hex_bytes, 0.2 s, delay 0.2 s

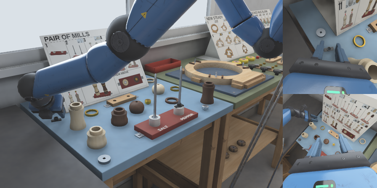R 62 97 966, -71 71 2, 3 0 100, 57. L -297 406 823, -2 70 71, 100 0 3, 38. Base. Camera 422, 0 38 93, 100 0 0

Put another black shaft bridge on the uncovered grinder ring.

80080080080080080065D7F9803808800800800FF8800800800
